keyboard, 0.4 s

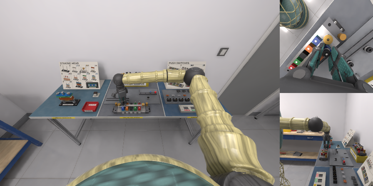R -147 602 556, 0 100 1, -46 -1 89, 25. Head -10 42. Camera 681, 0 67 74, 100 0 0

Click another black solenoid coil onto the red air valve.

> a29 r30 w32 e13 z8
